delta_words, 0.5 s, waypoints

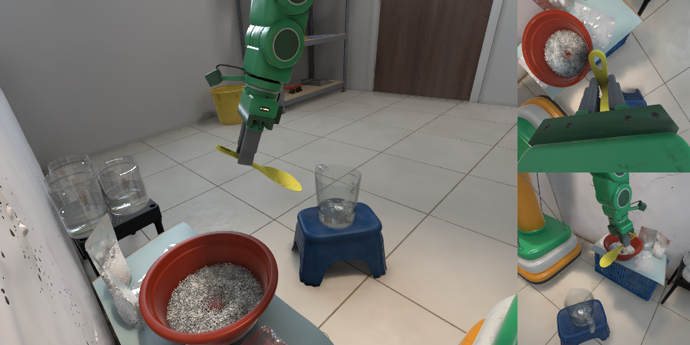R -51 229 524, -35 94 -8, -23 -1 97, 19. Camera 677, -4 46 89, 100 10 0

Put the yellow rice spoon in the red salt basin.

R left 158 down 18 near 114 tipnear 6 cw 20 tipright 1 close 19
